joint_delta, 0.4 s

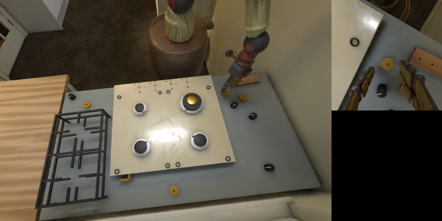R joints -29 -2 46 108 -2 28 4, 392 195 73, 1 -2 -100, -44 90 -2, 58. Torso joints 268. Base. Camera 781 -193 747, -42 5 -91, 18 98 -4

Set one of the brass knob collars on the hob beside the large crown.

R500506508499517482480500 B500500500
